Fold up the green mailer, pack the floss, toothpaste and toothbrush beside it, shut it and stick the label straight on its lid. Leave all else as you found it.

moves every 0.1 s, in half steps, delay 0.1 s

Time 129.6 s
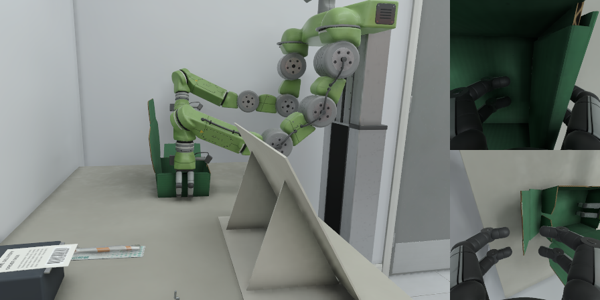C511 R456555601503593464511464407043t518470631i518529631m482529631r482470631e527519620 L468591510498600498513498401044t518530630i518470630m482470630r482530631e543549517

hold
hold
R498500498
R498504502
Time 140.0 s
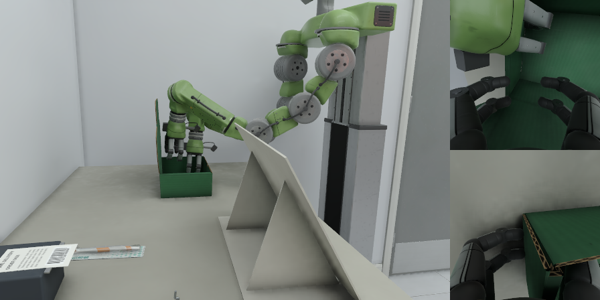C511 R469593570492598482514483402007t518491624i518514626m482515625r482493626e545550607 L453568555483596521523524406044t519530630i518470631m482470631r482530631e531541531

R506498503 L560466412494518501500
R507498507r500512492 L558474402490524498500
R508498511498502500500 L556482389488530498500
R510498514 L551488378486534498500
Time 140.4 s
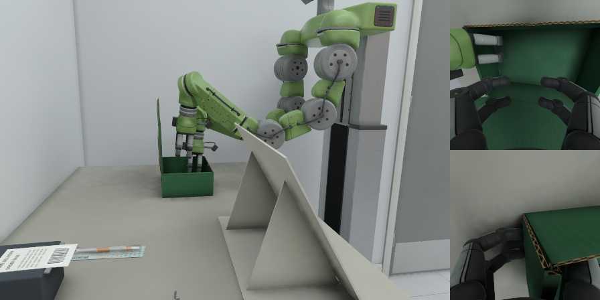C511 R470592571492598482514483402007t518491625i518514626m482515625r482492626e545551607 L465562536485597518510519402044t519530630i518470631m482470631r482530631e539542523

R512498516500504500500t500501499 L546494374484536500500
R511498518 L534500370482540499500
R511500518500504500500 L520504368482542499500
R511500518i500496498 L500508368482542499500
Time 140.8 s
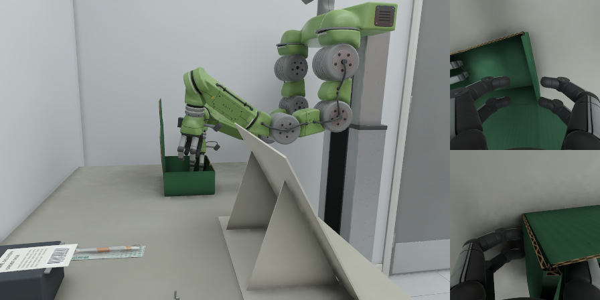C511 R472592574491598482511483402007t518491625i518514626m482515626r482492626e548552609 L473562506489599510480508402044t519530630i518470631m482470631r482530631e548534513

R511500518 L484512370482542501500
R510498516498502500500 L469516372482542501500
R508498513500504500500 L462518379484540502500
R507500509 L468512406486530502500
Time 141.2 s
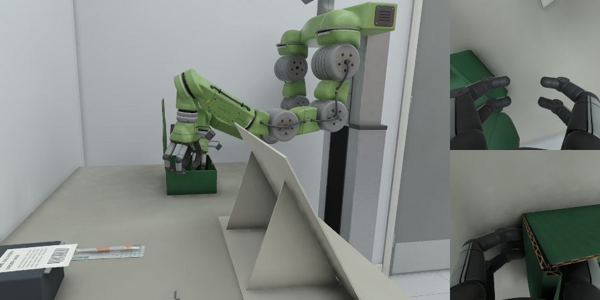C511 R474592577491598482509483402007t518491624i518514626m482515626r482493626e551552611 L467565480491600502452498412044t519530630i518470631m482470631r482530631e541530503

R505500507 L481506440490520502500
L492502470
hold
R502500500498500500500 L502498500498500502500
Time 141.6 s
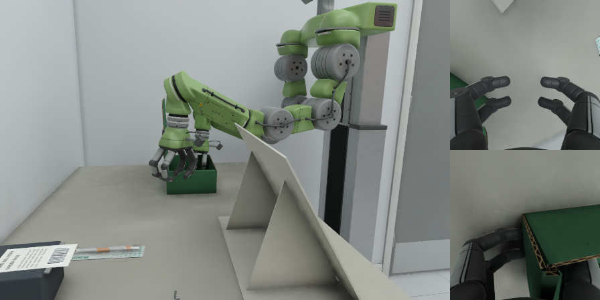C511 R475592578491598483509484402007t518491625i518514626m482515626r482493626e551552611 L464567471490600499445494417044t519530630i518470631m482470631r482530631e538529500

R502500500
hold
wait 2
R504498503 L502498502
L501498504
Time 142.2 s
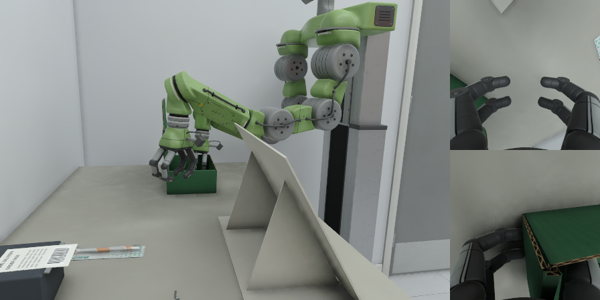C511 R475592578491598482509483402007t518491624i518514626m482515626r482493626e551552611 L465567471490599498445493417044t519530630i518470631m482470631r482530631e539530500

hold
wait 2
Lt500501502i500498502m500498502r500502502
Ri500496499 Lt500509509i500489510m500489510r500511510
Lt500524516i500473516m500473516r500527516
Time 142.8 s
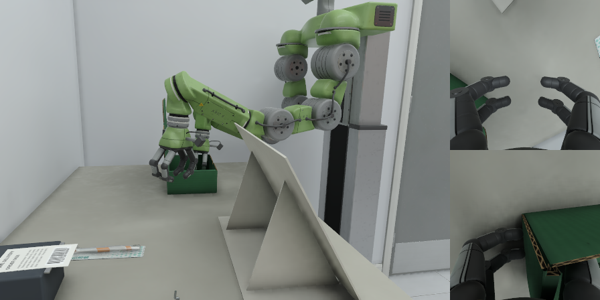C511 R475592578491598482509483402007t518491624i518514626m482515626r482493626e552552611 L464567472490599498445493417050t519533634i518467634m482467634r482533634e539530500

Lt499533514i500467514m500467514r500533514
Ri500496498 Lt499529507i500472507m500472507r500528507
Lt500520501i500483501m500482501r500517501
Lt500511499i500491499m500491499r500510499
